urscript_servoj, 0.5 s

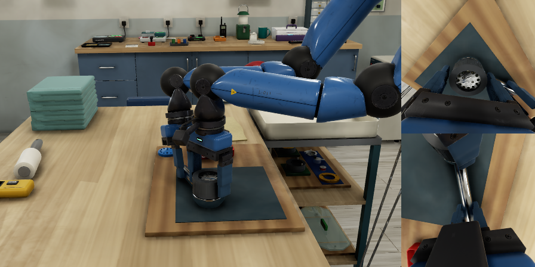R joints 3 30 61 17 -96 -104, 598 -177 32, -7 30 -95, 98 21 0, 24. L joints -28 35 61 0 -96 -122, 569 -47 63, 0 0 -100, 49 -87 0, 84. Torso joints 815. Base. Camera 734 749 473, -17 -92 -34, -98 18 -1
servoj([0.0538, 0.5274, 1.0650, 0.3029, -1.6739, -1.8172]) # right
rq_move(189) # right
servoj([-0.4915, 0.6023, 1.0685, 0.0033, -1.6741, -2.1368]) # left
rq_move(27) # left
set_torso([0.815])
set_base([0.000, 0.000, 0.0000])

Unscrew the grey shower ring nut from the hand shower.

servoj([0.0548, 0.5268, 1.0668, 0.3051, -1.6741, -1.8174]) # right
rq_move(223) # right
servoj([-0.4912, 0.6033, 1.0653, 0.0037, -1.6719, -2.0138]) # left
rq_move(95) # left
set_base([0.000, 0.000, 0.0004])
